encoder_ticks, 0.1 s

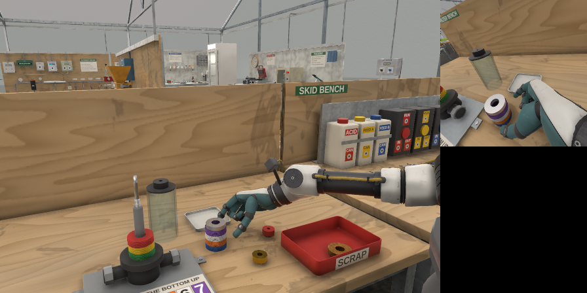R joints 0 38 83 62 -30 33, 506 -417 25, 42 61 -67, 82 -57 0, 46, tips 15 5 125, 15 88 126, 6 44 74, -10 40 66, -22 39 59. Torso joints 413. Base. Camera 227 232 413, 41 -88 -24, -91 -41 -1
2051,2480,2995,2753,1708,2420,46,15,5,125,15,88,126,6,44,74,-10,40,66,-22,39,59,413,0,0,2048

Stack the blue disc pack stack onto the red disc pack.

2057,2469,2988,2743,1706,2416,46,15,5,125,15,88,126,6,44,74,-10,40,66,-21,39,59,413,0,0,2048
